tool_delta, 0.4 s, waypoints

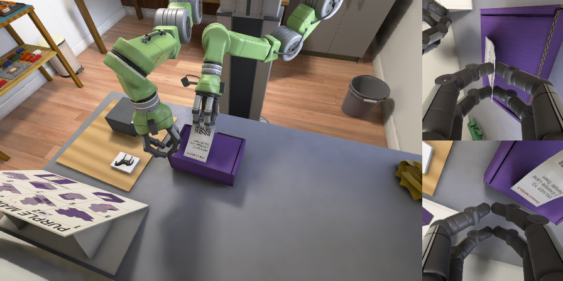R -146 488 332, 9 99 -14, 97 -6 24, 0, tips 18 -10 144, 18 6 145, -18 7 144, -18 -8 144. L -44 502 427, -18 69 -70, 24 72 65, 0, tips 19 8 144, 18 -5 143, -18 -7 144, -18 6 144. Base. Camera 645, -3 81 59, 100 4 0

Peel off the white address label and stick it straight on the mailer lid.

R500500500500500500499t500514493i500481488m500480489r500520489 L500506501500500500500t500496498i500504498m500505498r500494498 B500500500
